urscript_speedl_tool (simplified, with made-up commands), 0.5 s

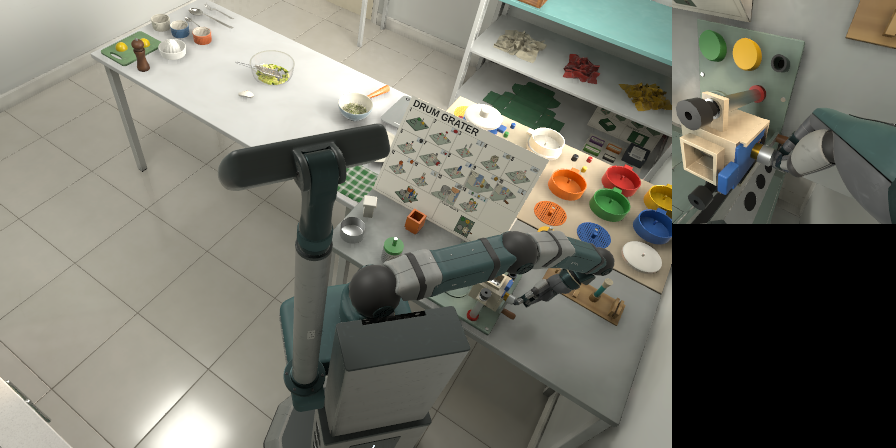R 612 1210 724, -90 21 -38, 15 97 19, 0, tips 13 42 124, 17 51 125, 6 44 65. Base. Camera 2150, 6 78 63, 100 -7 0

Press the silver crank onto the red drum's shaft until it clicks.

speedl(in_tool([0.001, 0.000, 0.000, 0.00, 0.00, 0.00]), a=5)
rq_move(255)
set_thumb([-0.003, -0.029, 0.009])
set_index([-0.003, 0.029, 0.012])
set_middle([0.000, -0.001, 0.008])
set_base([0.000, 0.000, 0.000])
